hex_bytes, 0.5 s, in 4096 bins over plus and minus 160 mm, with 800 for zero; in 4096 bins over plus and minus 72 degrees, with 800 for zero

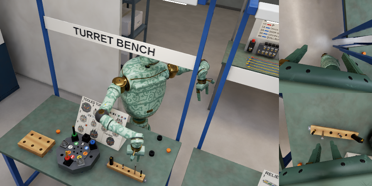R 60 1328 952, -1 100 1, -100 -1 3, 30. L 594 1182 1476, 25 94 -21, -68 1 -74, 110. Base. Camera 1511, 4 63 78, 100 -7 0

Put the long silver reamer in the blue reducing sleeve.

82E7AA8B88017FB7F6BB1800800800800800800000800800800
